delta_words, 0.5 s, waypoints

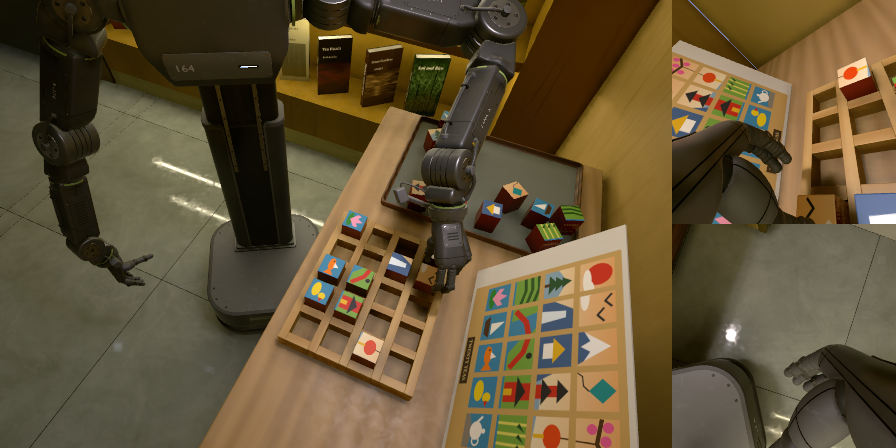R -521 1059 578, 63 61 48, -39 78 -48, 81, tips 13 -10 103, 18 89 104, 3 90 105, -11 90 102, -24 88 86. L 213 648 362, 0 100 -1, -17 1 99, 51, tips 13 -7 105, 20 -71 105, 6 -71 105, -8 -34 55, -18 -33 48. Base. Camera 1608, 4 81 59, 100 -4 0

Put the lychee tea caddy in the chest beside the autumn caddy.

R right 0t500500500i500500500r500500500 L right 160 down 1 away 107 ccw 37 open 1t500500500i500500500r500501501l500500502 B500500500
